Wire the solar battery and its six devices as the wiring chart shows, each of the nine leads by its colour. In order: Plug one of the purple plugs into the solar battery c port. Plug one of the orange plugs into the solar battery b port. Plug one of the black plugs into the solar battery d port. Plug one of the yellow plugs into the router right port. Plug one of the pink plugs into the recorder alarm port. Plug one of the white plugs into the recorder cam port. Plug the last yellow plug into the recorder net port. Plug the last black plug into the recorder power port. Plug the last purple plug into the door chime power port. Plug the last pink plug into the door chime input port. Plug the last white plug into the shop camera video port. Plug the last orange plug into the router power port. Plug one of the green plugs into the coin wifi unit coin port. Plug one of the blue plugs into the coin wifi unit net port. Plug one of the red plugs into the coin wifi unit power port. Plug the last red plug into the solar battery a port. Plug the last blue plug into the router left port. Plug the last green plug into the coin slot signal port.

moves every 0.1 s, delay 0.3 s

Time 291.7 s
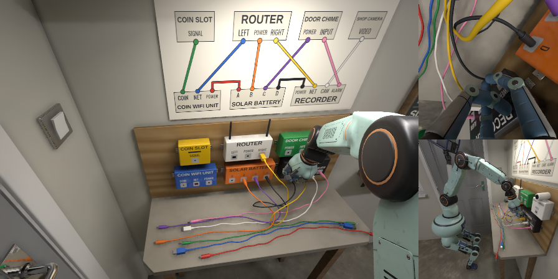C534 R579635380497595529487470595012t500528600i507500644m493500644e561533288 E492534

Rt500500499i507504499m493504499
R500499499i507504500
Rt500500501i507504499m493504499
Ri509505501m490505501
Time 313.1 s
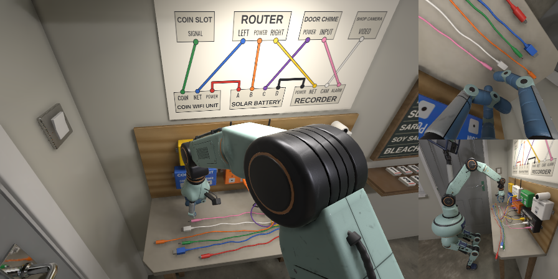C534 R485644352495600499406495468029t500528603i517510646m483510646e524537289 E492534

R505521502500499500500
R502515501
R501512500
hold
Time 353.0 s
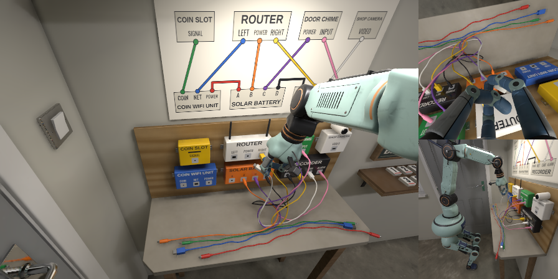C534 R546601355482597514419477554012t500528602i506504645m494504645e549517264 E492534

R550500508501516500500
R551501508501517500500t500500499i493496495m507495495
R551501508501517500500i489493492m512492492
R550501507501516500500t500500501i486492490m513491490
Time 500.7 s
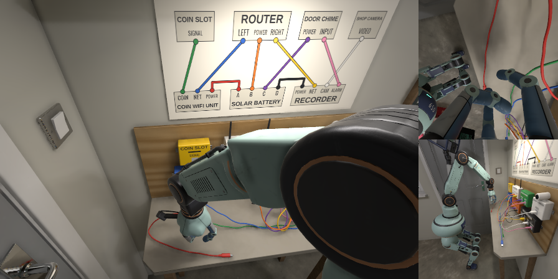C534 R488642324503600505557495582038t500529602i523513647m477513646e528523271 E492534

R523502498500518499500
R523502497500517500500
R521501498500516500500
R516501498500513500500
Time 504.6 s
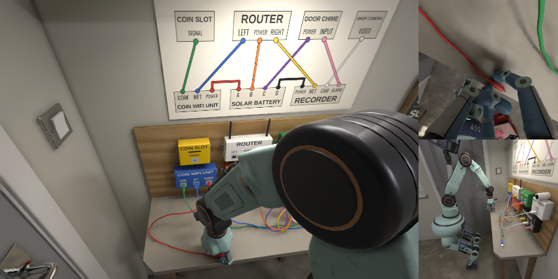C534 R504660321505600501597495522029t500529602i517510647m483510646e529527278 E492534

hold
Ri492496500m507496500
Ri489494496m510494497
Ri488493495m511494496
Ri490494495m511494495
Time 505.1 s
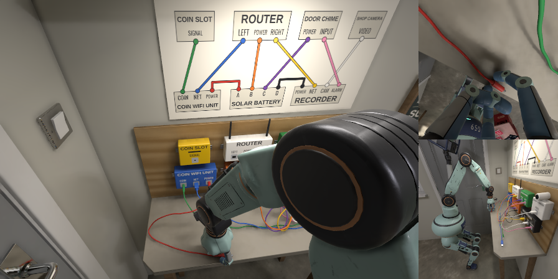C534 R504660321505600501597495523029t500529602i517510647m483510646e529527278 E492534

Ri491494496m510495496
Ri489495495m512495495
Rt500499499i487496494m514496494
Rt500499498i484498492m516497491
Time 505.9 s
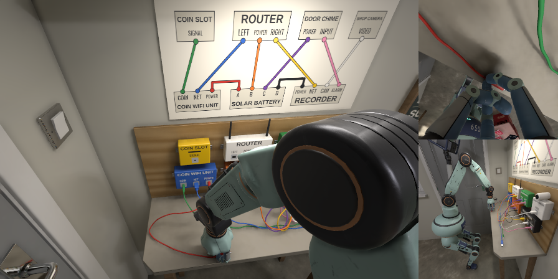C534 R504660321505600501597495523011t500528601i507500645m494501645e529527278 E492534

hold
hold
R500492500
R500483501500499500500
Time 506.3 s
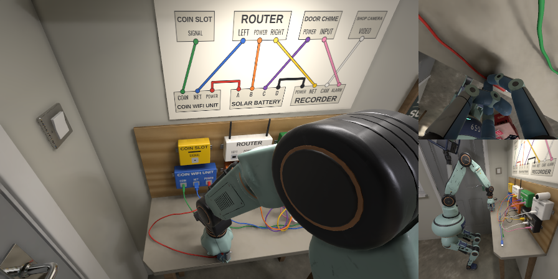C534 R504660321505600501597495523012t500528600i506503645m494504645e529527278 E492534

R501475504500496500500
R503472507500491500500
R505476510500486500500
R506482512500484500500
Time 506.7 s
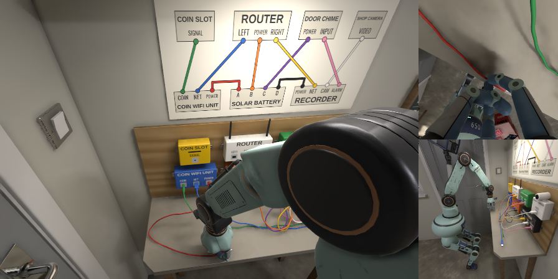C534 R504656321505600501597495523012t500527600i506503645m494504645e530525276 E492534

R507484513500483499500
R507484513500482499500
R507485514500482500500
R507485514500482500500
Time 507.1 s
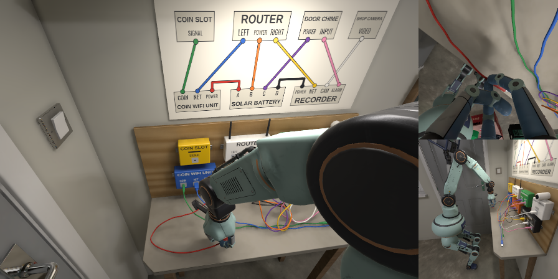C534 R506646325505600502591495541012t500528600i506503645m494504645e534522271 E492534

R508485515501482499500
R508486515501482499500
R508487515500483500500
R509487515500482500500
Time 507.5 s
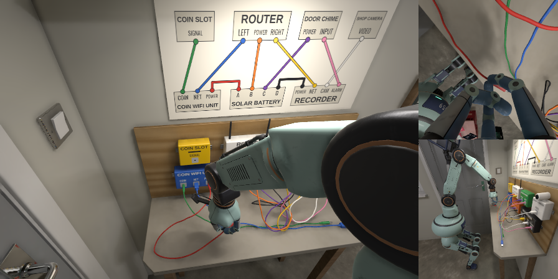C534 R509639331504600504577494564012t500528600i506503645m494504645e536521270 E492534

R509488513501482499500
R509490510501483499500
R509492508501483500500
R509495507500482500500
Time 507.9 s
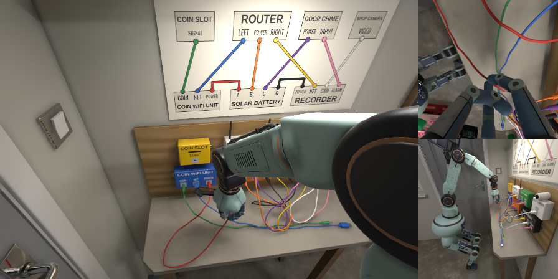C534 R512633338504600506557493582012t500528600i506504645m494504645e538520269 E492534

R508499507500482500500
R507503507501483500500
R507505508501483500500
R507506510501482499500
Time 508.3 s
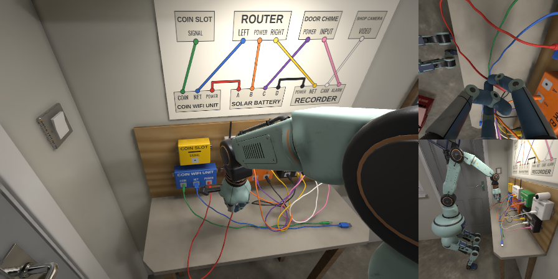C534 R516629342502600507533492594012t500528600i506504645m494504645e540520269 E492534

R506507518501483499500
R504507525500485500500
R501506532500488500500
R499504535501493500500
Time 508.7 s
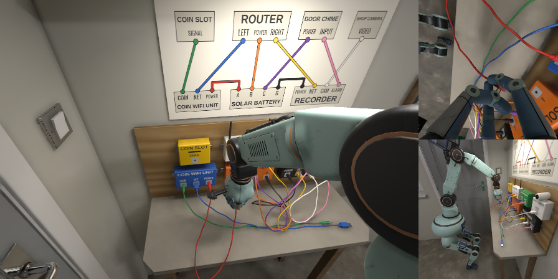C534 R519631346501600509506491599012t500527600i506504645m494504645e540521271 E492534

R498503531501497500500
R498502523
R498501512
R499500503
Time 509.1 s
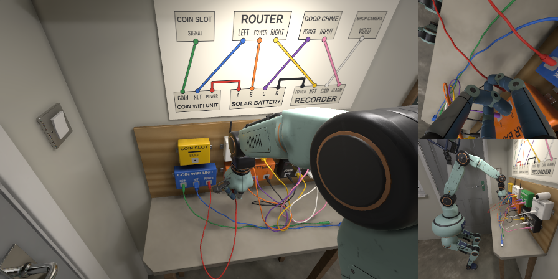C534 R520634359499600508488491599012t500528600i506504645m494504645e539527281 E492534

hold
hold
hold
R501502502500499500500
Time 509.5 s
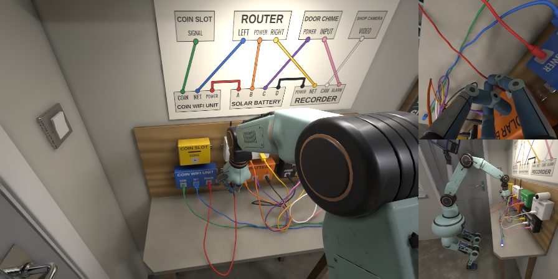C534 R519634365499600509488491599012t500528600i506504645m494504645e538531285 E492534

R503505504
R503506505500499500500
R503505505
R503504505
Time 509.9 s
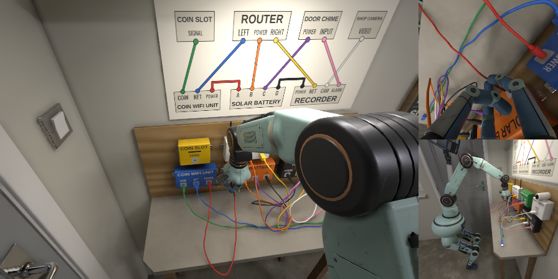C534 R520635366499600509487491599012t500528600i506504645m494504645e538531286 E492534

R502504505
R501502503
hold
hold
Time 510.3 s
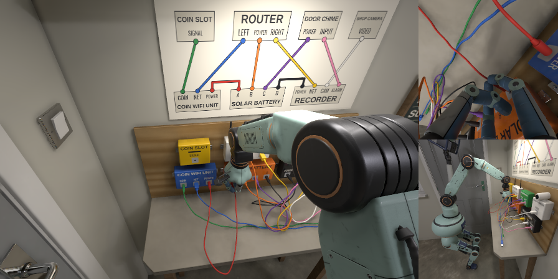C534 R521637368499600509486491599012t500528600i506504645m494504645e539533288 E492534

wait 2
R501501502
R502502503
R501502504
R500501504501500500500
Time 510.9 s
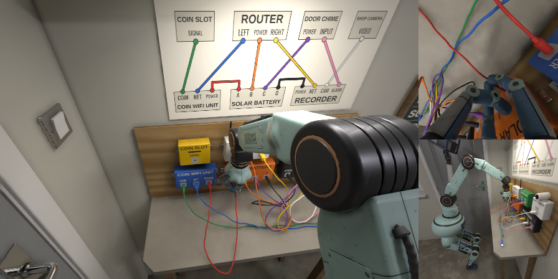C534 R521637368499600509486491599012t500528600i506504645m494504645e539533288 E492534

R499498503503500500500
R499495502506500501500
R498494501509500501500
R499493501510500501500
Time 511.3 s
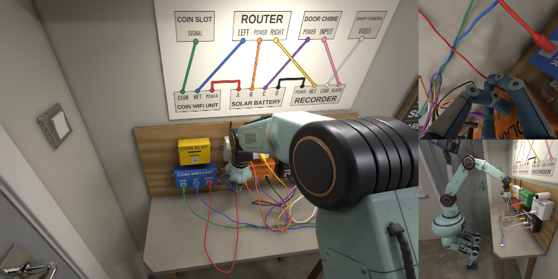C534 R521638369499600509486491599012t500528600i506503645m494504645e539534290 E492534

R499493501511500501500
R499494502511500502500t500500499i490499494m509497494
R498495503507500501500i487500492m512497492
R499497504i483501491m516499491
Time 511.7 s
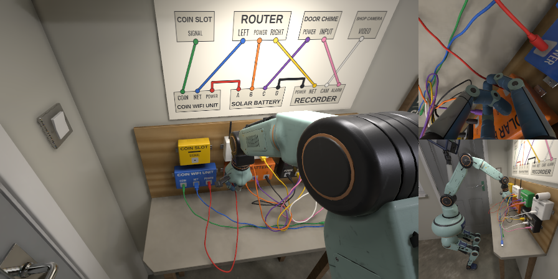C534 R521636370498598520486480597011t500527600i506501645m494502645e539530285 E492534

Ri480502489m519501489
Rt500500501
Rt500501502
hold
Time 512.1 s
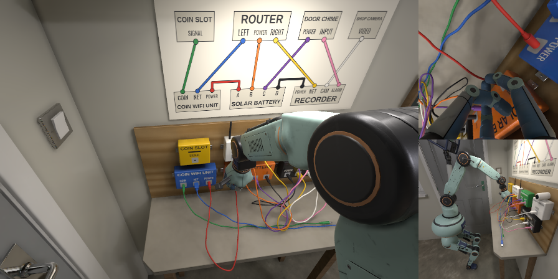C534 R521635370497596529487471595012t500528599i507498643m493498644e540527282 E492534

hold
R499499504
R499499506
R499499508
R499499508
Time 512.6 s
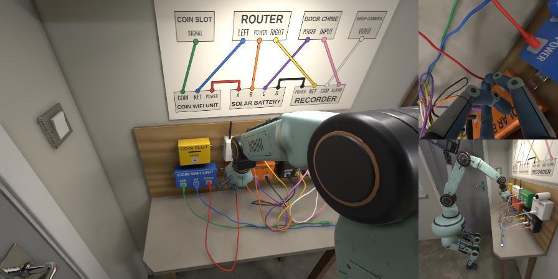C534 R521635370497596529487471595012t500528601i507498643m493499644e540527282 E492534

R499499508
R499499509
R499499510
R498499510
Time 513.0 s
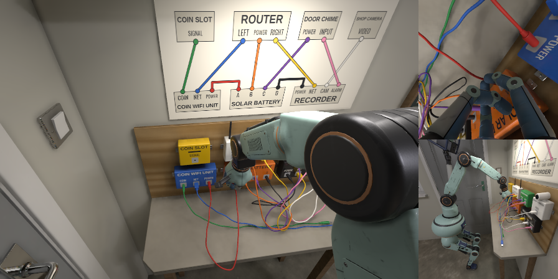C534 R521635372497596528487471595013t500529601i506496643m493497643e539528283 E492534

hold
hold
hold
hold
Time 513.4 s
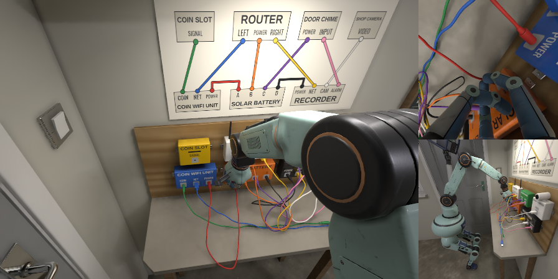C534 R520635374497596528487471595015t500529601i506494642m493495642e539529284 E492534

R500499501
R501499497
R501499494
R501499493
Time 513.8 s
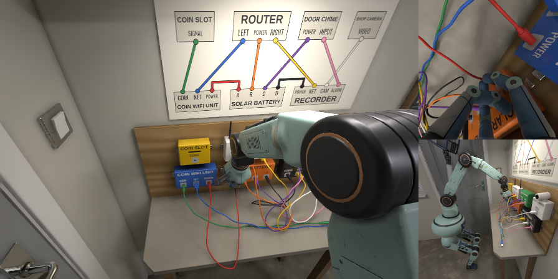C534 R520635374497596528487471595015t500529601i506494642m493495642e539529284 E492534

R501499495
hold
hold
hold
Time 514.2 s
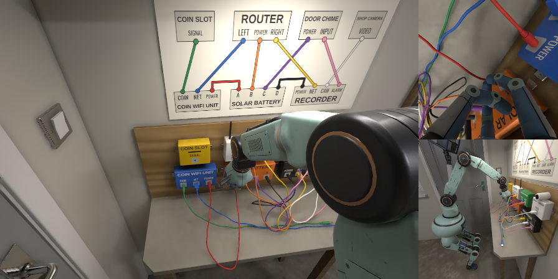C534 R521635371497596529487471595012t500529601i506501644m493502644e540528282 E492534

Rt500500501i508505501m493504500
Rt500499499i507504500
Rt500499498i507504499m493504499
Ri509505501m492505501
Ri506504502m495504502
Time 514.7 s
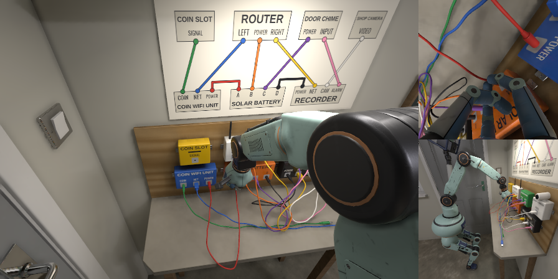C534 R521635371497596529487471595015t500528602i508503644m491504644e540528282 E492534

Ri503503502
Rt500500501i500501502m500501502
hold
Rt500501502
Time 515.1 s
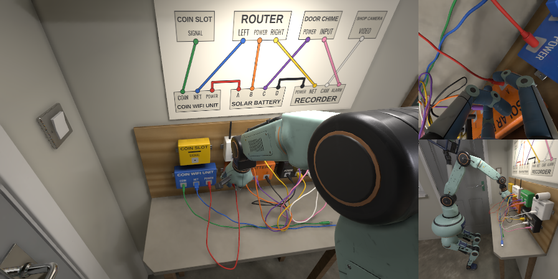C534 R521635371497596529487470595028t500528600i517509646m483510645e540527281 E492534

Rt500501502
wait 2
R501494493
R502488486
R503482480500501500500
R504477476500502500500
R508471471499506501500
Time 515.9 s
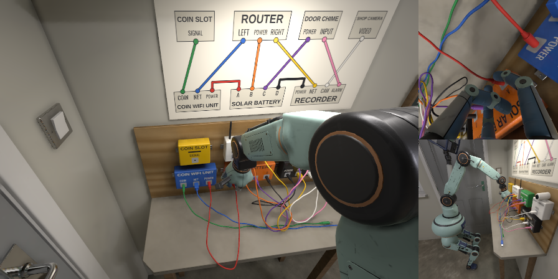C534 R521634369497596529487470595029t500529602i517509647m483510647e540526280 E492534

R512467469498509501500
R514463474497512500500
R514460482497514500500
R517460494497516500500
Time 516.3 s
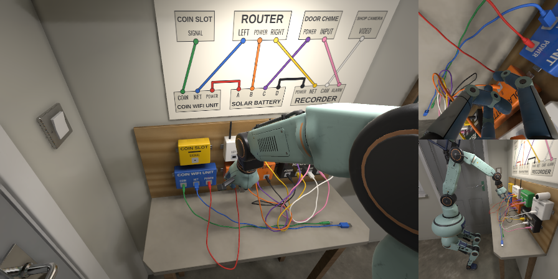C534 R523624359497595530491470595029t500529602i517509647m483510647e543519268 E492534

R522463503496517501500
R530476504496517501500
R538489501497518500500
R544496492497518500500
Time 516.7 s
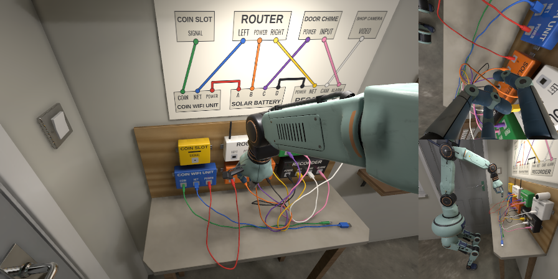C534 R530607351503596527511473596028t500529602i517509647m484510647e546514256 E492534

R545498484497517501500
R545499481498516501500
R546501481498516500500
R546504483498516500500
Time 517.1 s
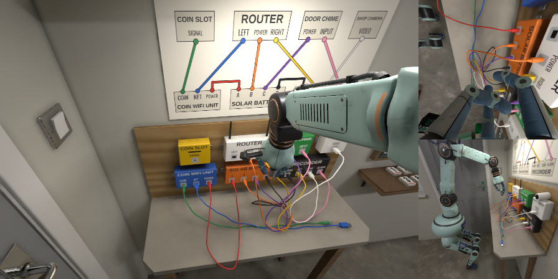C534 R546600350507598521536478591029t500529602i517509647m484510647e547513254 E492534

R547508484497516501500
R546514487497516501500
R544520489498516501500
R544524492498516501500
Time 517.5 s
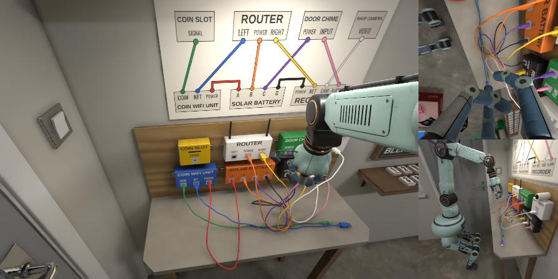C534 R566601342510598516558482580028t500529602i517509647m484510647e549512251 E492534

R544524494498516501500
R544523498499516501500
R544524501499516501500
R543525505499516501500
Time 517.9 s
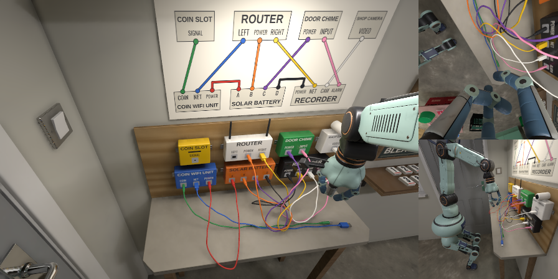C534 R586609337510599510576486564029t500529602i517509647m484510647e552514256 E492534

R542527509499516501500
R537531514499516502500
R530534517499516502500
R523537518499515501500
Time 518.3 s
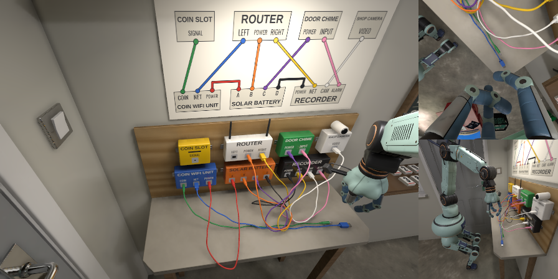C534 R605619337509599505589490544028t500529602i517509647m484510647e561519267 E492534

R518537517500514501500
R511530513501511501500
R506521509501507501500
R502511505
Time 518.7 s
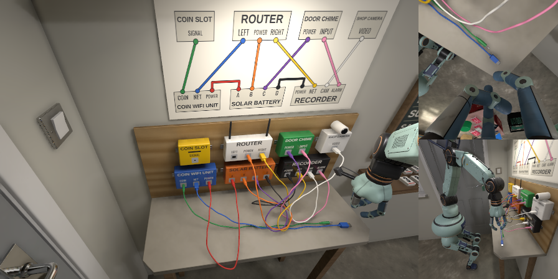C534 R619634344506600501598494521029t500529602i517509647m484510647e572529281 E492534

R500503502
hold
hold
R496506498
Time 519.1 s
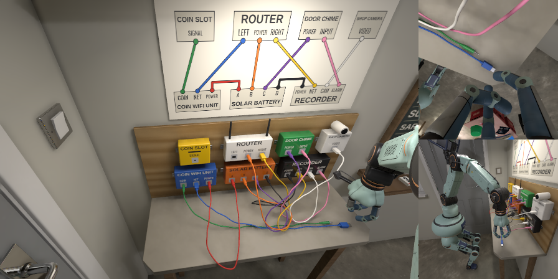C534 R622644348504600501599496510028t500529602i517509647m484510647e577536287 E492534

R493512496499499499500
R489518495499498499500
R487522495500497500500
R488523497500498500500
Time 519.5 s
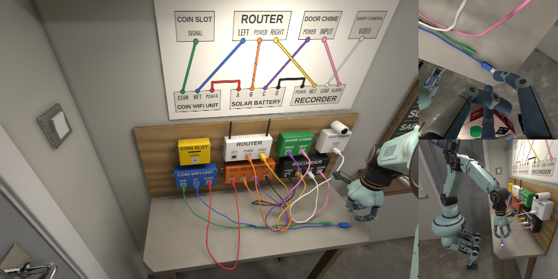C534 R622645348505600501599495510028t500529602i517509647m484510647e577536287 E492534

R490521501500498500500
R494517503
R498514503
R499511503
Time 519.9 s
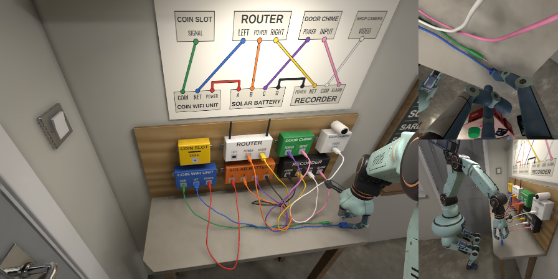C534 R617653346505600501599495513029t500529602i517509647m484510647e576537289 E492534

R499507503
R500503501
Ri500501500
hold
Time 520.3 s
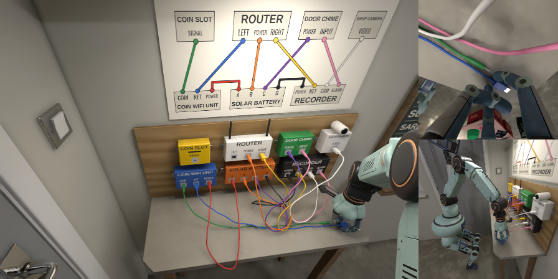C534 R615660348505600501599495514028t500529602i517509647m484510647e577541292 E492534

Ri501502500
Ri501502501
R500499501i501502501m499500501
R501497501
R501498501i500500501
R500500500i500499500
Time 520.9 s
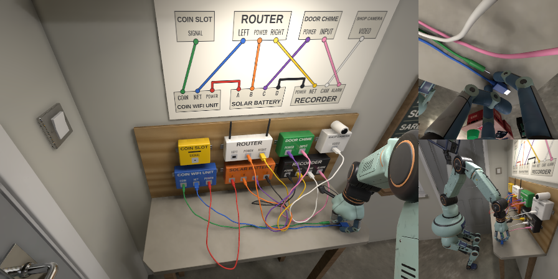C534 R615660348505600501599495514028t500529602i517510646m484510646e577541292 E492534

R500501500m501500499
hold
hold
hold
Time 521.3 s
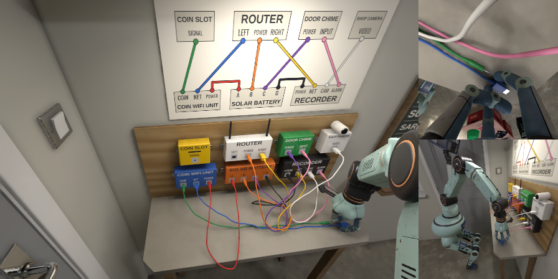C534 R615660348505600501599495514030t500529602i517511647m483510647e577541292 E492534

R500499499
hold
hold
hold
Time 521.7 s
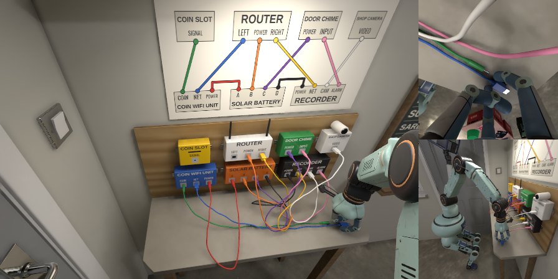C534 R615660348505600501599495514029t500529602i517510647m484509646e577541292 E492534

Ri489493496m510494497
hold
Ri489493496m510494497
Ri491495497m509495497
Ri491495496m509495497
